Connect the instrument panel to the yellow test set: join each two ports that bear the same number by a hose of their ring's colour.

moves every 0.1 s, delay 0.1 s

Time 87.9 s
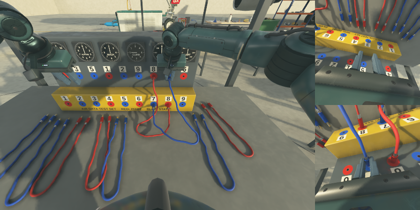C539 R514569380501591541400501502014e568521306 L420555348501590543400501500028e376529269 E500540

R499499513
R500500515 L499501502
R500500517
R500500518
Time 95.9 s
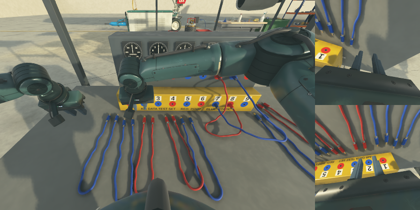C540 R479587341497591542400501490031e551522306 L421584336493590542401500483028e371538261 E500540

R481533496e480515501
R490526500500499500500e489514501
R496515501
R499505501
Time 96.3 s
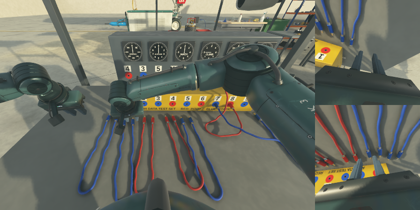C540 R471600340496591542401501488031e545528307 L420584336493590542401500483028e371538261 E500540

hold
hold
R499508504500499500500
R497515508500498501500
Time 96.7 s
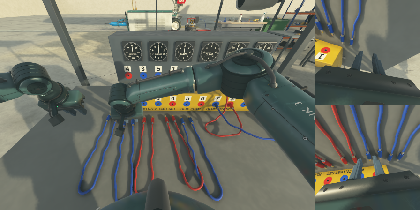C540 R471600340495591542401501488031e545529307 L420584336493590542401500483028e371538261 E500540

R497519510
R498517509
R498516508
R499514507
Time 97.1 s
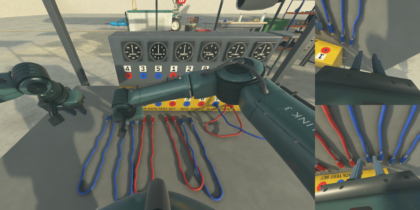C540 R470608344494591542401500486031e544534307 L420584336493590542401500483028e371538261 E500540

R499509504
hold
hold
R500501500500500500469
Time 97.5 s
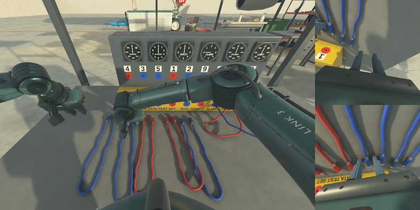C540 R470611345494591542401500486030e543536307 L420583336493590542401500483028e371538261 E500540

hold
hold
hold
R500501500
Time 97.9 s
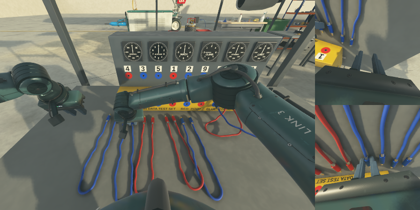C540 R470611345494591542401500486014e543536307 L420584336493590542401500483028e371538261 E500540

hold
hold
hold
R507488497 L513504501500499500500
R517476495e519480501 L528507502500497500500e511495524
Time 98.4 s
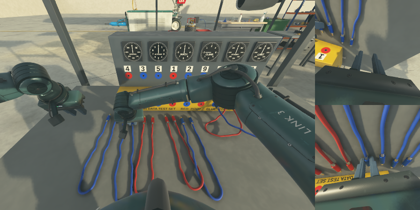C540 R471609345494591542401500486014e544535308 L422584336493590542401501483028e372538262 E500540

R532473494500503500500e532475501 L541509502500496500500
R545482492499505500500e541480500 L546509503501495500500
R552491492499506500500e548485498 L548512503500495500500
R554496493499506500500e547490496 L548512503500495500500
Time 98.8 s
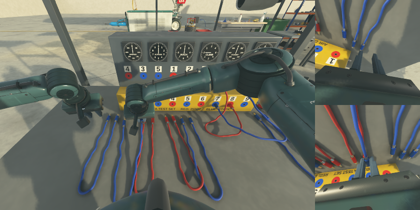C540 R488601342496591542400499491014e560526307 L440588338490590542403501476028e381537278 E500540

R554499494500506500500e547491493 L547512503500496500500
R552500493500506499500 L544514503500496500500
R544500494500505499500 L534515504500497500500
R533499495 L522516504500498500500
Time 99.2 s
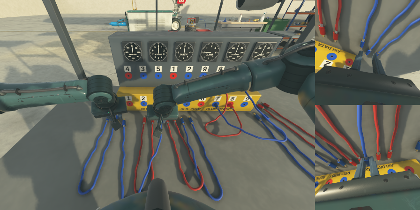C540 R508601339499591542400500499014e578524304 L458594339487590541404500471028e394539292 E500540

R517499497500502500500 L510510502
R506500499
L500500500
hold
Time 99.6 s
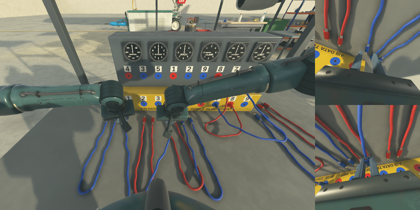C540 R513601339500591542400500501014e582524303 L461597340487590541405500470028e397540294 E500540

hold
hold
L499510504500498499500
L498520507500497499500
L497524509
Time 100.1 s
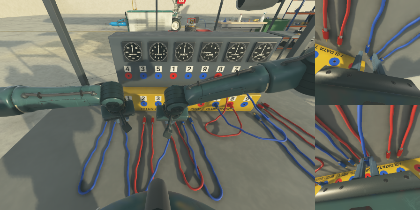C540 R513601339500591542400500501014e582524303 L460601341487591540405501468028e397542294 E500540

L498521509501499500500
L498519508501499500500
L498516506
L498510504
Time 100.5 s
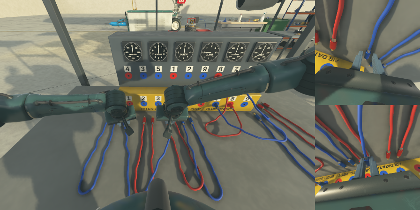C540 R513601339500591542400500501014e582524303 L459609345487590541406501466028e398546295 E500540

hold
hold
L500501500500500500472
hold
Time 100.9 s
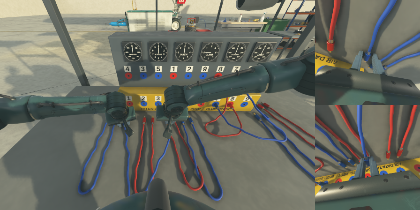C540 R513601339500591542400500501014e582524303 L459610345486590541406501466025e398547295 E500540

hold
hold
hold
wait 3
R501485501 L500485501500502500500e497488499
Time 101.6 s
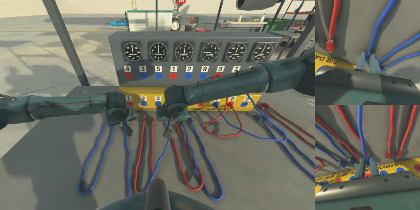C540 R513601339500591542400500501014e582524303 L459610345486590541406501466014e398547295 E500540

R502469501 L500467501500504500500
R506455501 L501451501500505500500
R512453502e514476486 L503447500499506500500
R520454505e520476482 L509445501500506500500
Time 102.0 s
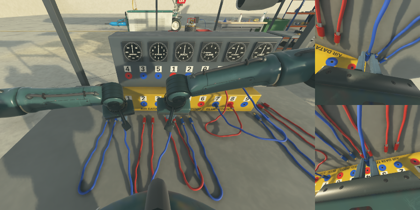C540 R515587339500591542400500501014e587516299 L459595345489590542404501472014e397538294 E500540

R527457506 L516447502500507500500
R535463507 L526452504500507501500
R540470509 L535457506500507501500
R545475511 L543464506500507500500e535478516
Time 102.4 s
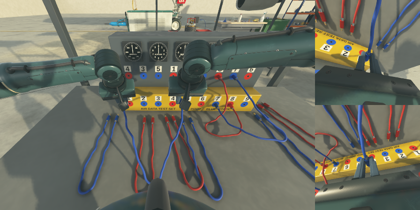C540 R527570342500591542400499501014e598511290 L467574346493590542402501482014e404529297 E500540

R547479511 L548470507500507500500
R547480510 L550475507500506500500
R547481510 L551478507500506500500
R546481511e522504478 L551478507501506499500
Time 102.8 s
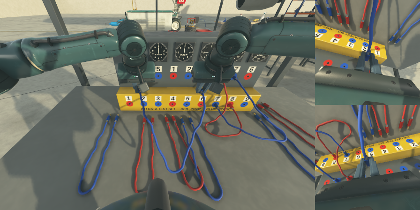C540 R547562346500591542400500501014e611514280 L487562349497591542400501491014e422522304 E500540

R544482510e518502480 L549479507501506499500
R538484509e513502484 L542482506500505500500
R528488506500499500500 L532486504500504500500
R515494504 L517492502
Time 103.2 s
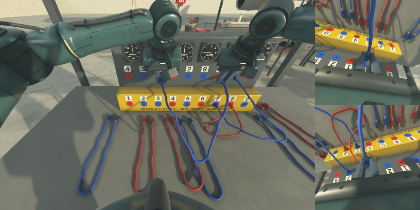C540 R564554350500591542400500501014e617515274 L506553352500590543400500498014e438518305 E500540

L505497501
hold
hold
hold
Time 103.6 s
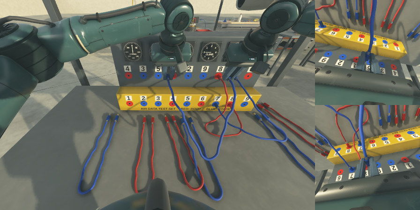C540 R566553351500591542400500500014e617515273 L509552352501590543400501500014e440518305 E500540

hold
hold
hold
B500496500
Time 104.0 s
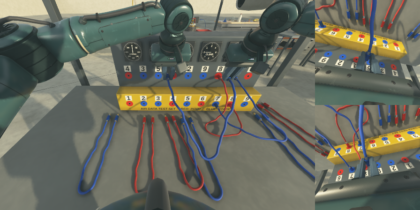C540 R566553351500591542400500500014e617515273 L509552352501590543400501500014e439518305 E500540

B500490500
B500484500
R502500500 B500479500
B500474500
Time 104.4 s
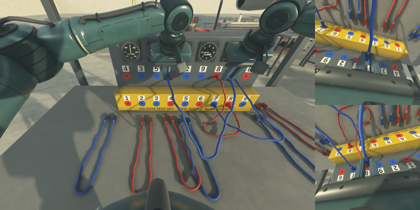C540 R566553351500591542400500501014e619515273 L509552352501590543400501500014e441518305 E500540

B500469500
B500466500
B500464500
B500463500
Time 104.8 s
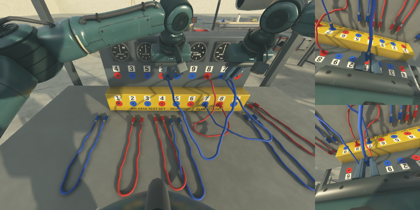C540 R566553351500591542400500501014e619515273 L509552352501590543400501500014e441518305 E500540

B500463500
B500464500
B500466500
B500468500
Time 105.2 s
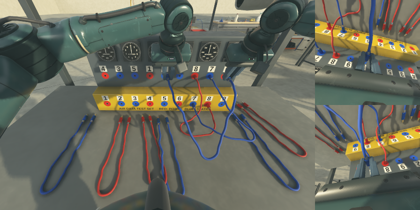C540 R566553351500591542400500501014e619515273 L509552352501590543400501500014e441518305 E500540

B500472500
B500477500
B500481500
B500487500
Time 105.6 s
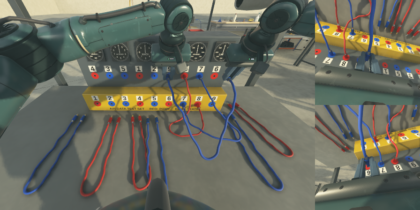C540 R566553351500591542400500500014e618515273 L509552352501590543400501500014e440518305 E500540

B500493500
hold
hold
hold
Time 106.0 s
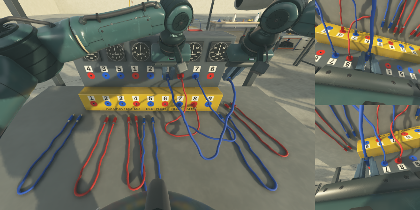C540 R566553351500591542400500500014e617515273 L509552352501590543400501500014e439518305 E500540

hold
hold
R500513494 L500505516
R500527489 L501512532
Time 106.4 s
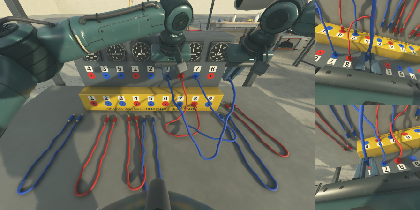C540 R566555350500591542400500500014e618515273 L509552354501590543400501500014e440518306 E500540

R501543493500501500500 L502522542
R501550502 L502527541501501500500
R500554506e501515506 L501530530
R500554507e499513507 L501529517
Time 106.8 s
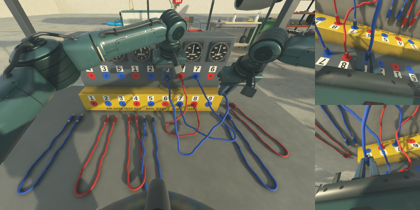C540 R567575349501591542400500502014e620522273 L509563370501590543400501500014e446525307 E500540

R500553507 L501518506
R500551507
R500542506 L500500500
R500533504
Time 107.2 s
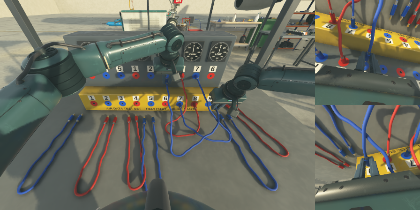C540 R567595352501591542400500501014e619529277 L510567371501590543400501500014e447528308 E500540

R500517502
R500506500
hold
hold
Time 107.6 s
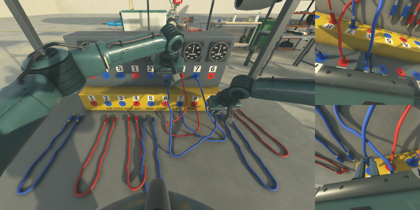C540 R566600352501591542400500501014e618531278 L510568371501590543400501500014e447528308 E500540

hold
hold
R501500505 L499499505
R502500511501500499500 L499498510500500501500
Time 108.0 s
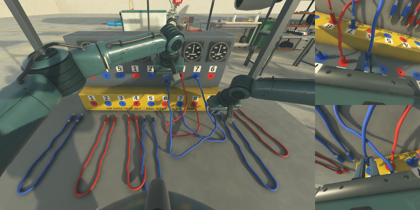C540 R567600353501591542400500501014e618531279 L509567372501590543400501500014e447528308 E500540

R501501513 L500499512
R500500511 L501500511
R500499509 L500500510501500500500
R500499508 L500500508
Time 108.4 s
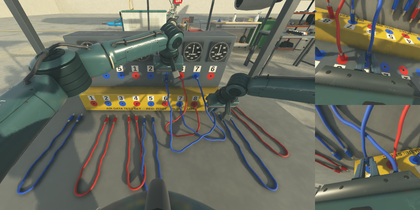C540 R567600358501590543400501501014e616531281 L509567377500590544400500500014e451528308 E500540

R500500507 L500500506
R500500506e496497504 L500500505
R500500505 L500499505
R500499505 L500499505
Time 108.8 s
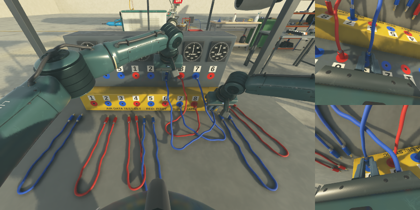C540 R567600360501590543400501501014e615530282 L509567379500590544400500500014e453529307 E500540

R500500505 L500500505
R500500505 L500500505
R500500505 L500500505
hold
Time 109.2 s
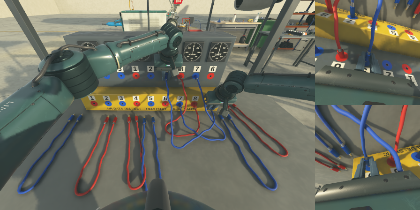C539 R567600361501591542400501501014e614531284 L509567381500590543400500500014e455529308 E500540

hold
R500500508 L500500507
R500500511 L500500510
R500500513 L500500513
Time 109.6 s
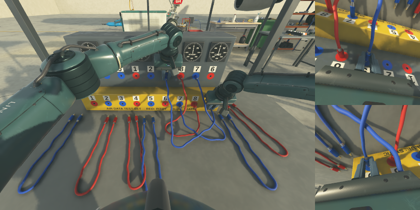C539 R567600363502591542400501501014e613531285 L509567382500590543400500500014e456529307 E500540

R500500513 L500500512
R500500515 L500500514
R500500516 L500500516
R500500518 L500501517
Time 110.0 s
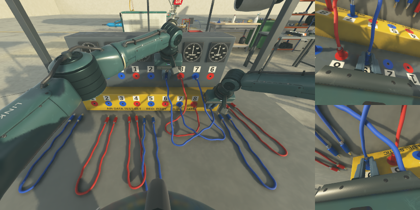C539 R567600364502592540400501501014e612531287 L510567383499591541400499500014e460530308 E500540

R500500519 L500501518
R500500520 L500501519
R500500520 L500501517
R500499518 L500500518
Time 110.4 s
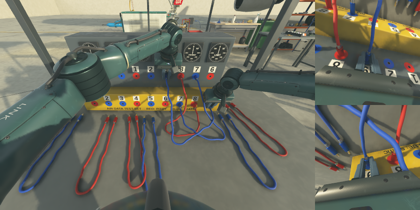C539 R567600366502592540400501501014e611531288 L510567385499591541400499500014e462530308 E500540

R500499519 L500501519
hold
hold
R500500514 L500500514
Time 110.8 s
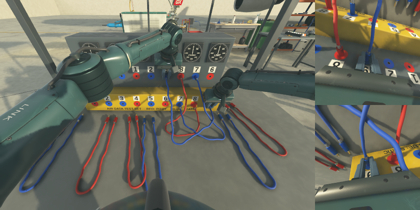C539 R567600366502592539400502501014e611531289 L510567385499592540400499500014e463530307 E500540

R500500508 L500500508
R500500503 L500500504e481495503
R500499500503500501514 L500500500503501499514
R500499499 L500500499
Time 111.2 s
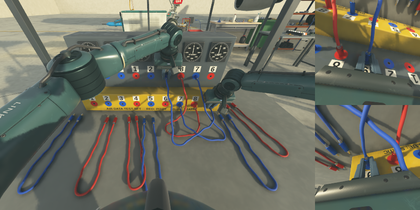C540 R567600364501591542400501501015e613531285 L509567383500590543400500500020e457528307 E500540

hold
hold
hold
hold
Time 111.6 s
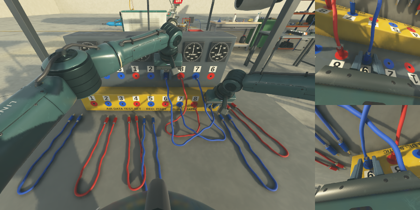C540 R567600363501590543400500501028e613531284 L510567382500590544400500501028e456528307 E500540

hold
R500485498 L495487496500499500500
R500470495e503484493 L489475490
R499456493 L478474479500498499500
R499451491500499499500 L468483470500496499500
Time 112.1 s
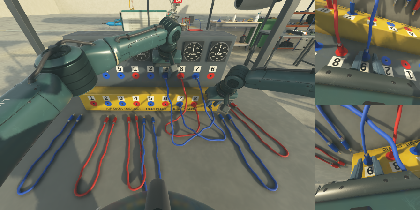C540 R567592362501590543400500502028e615526282 L506561380500590544400500500028e448524307 E500540

R499449492 L462493466500495500500
R498448491 L461498464499495500500e447495494
R490452489500499500500 L461500463499496500500e450496491
R480458487500498500500 L460500463499496500500e452498488
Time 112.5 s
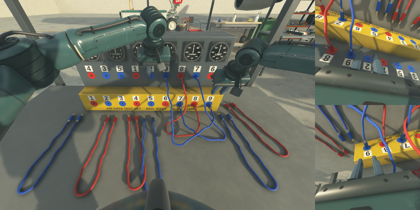C540 R566571359501590543400501501028e615519278 L492558365498590544400501493028e426522305 E500540

R466471486499496500500 L460501462499495500500e455501486
R456485485499494500500 L461502463499495500500e458502484
R450495484500493499500 L461506465499495500500e459501481
R449498484500494500500 L463512467499496500500e462506481
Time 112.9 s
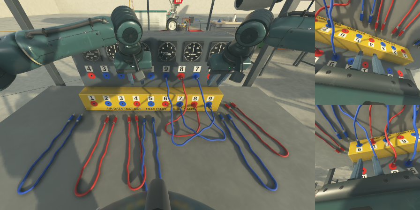C540 R552560353498590543400501494028e609513282 L475558350495590544401501487028e407523298 E500540

R449500485500494500500 L471527476499497500500e470513485
R449501485500493500500 L481542488499498500500
R450501486499493500500e472490516 L491550499
R452500486499494500503e471490515 L497552505
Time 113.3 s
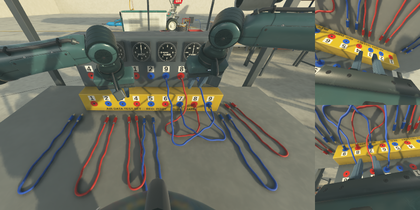C540 R530560346495590542401501485028e598509289 L465571342494590543401501483028e398530294 E500540

R460500488500495500500e475492512 L500551507
R470501490500496500500e481495508 L501550507
R484500495 L501541506
R494499498500499501500 L500531505
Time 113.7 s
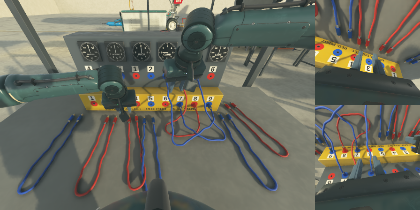C540 R515560341492591541402502478031e589506293 L465592345494590542402501483028e399540295 E500540

L500516503
hold
hold
hold
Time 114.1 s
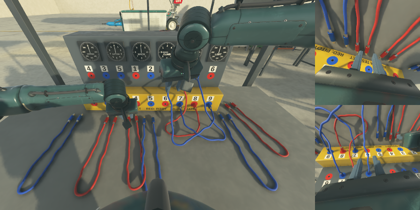C540 R514560341491591542403501478031e590506293 L464598346494590543401501483028e399542295 E500540

hold
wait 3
L500508504500499500500
L500516508
L500521509499500501500
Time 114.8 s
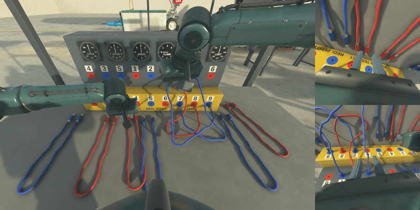C540 R514560341491591542403501478031e590506293 L464600347493590543402501482028e400543296 E500540

L499519508
L499517507500500500500
L499515506
L499509503
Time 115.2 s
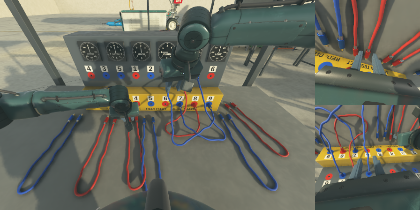C540 R514560341491591542403501478031e590506293 L464608350493591542402500482028e401547297 E500540

L500503501
L500500500500500500503
L500500500500500500472
hold
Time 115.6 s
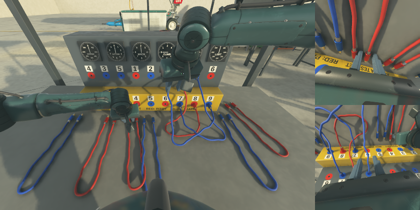C540 R514560341491591542403501478031e590506293 L464609351493590542402500482030e401547297 E500540

hold
hold
hold
hold
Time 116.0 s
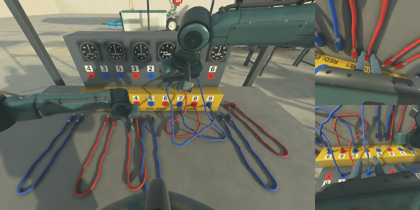C540 R514560341491591542403501478031e590506293 L464609351493590542402500482014e401547297 E500540

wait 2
R484500497500502500500 L495489497e494490497
R467500493500505500500 L487478493499499500500
R452501489500507499500 L474474489497496499500
R448504489500508499500e446491511 L464480486495494498500
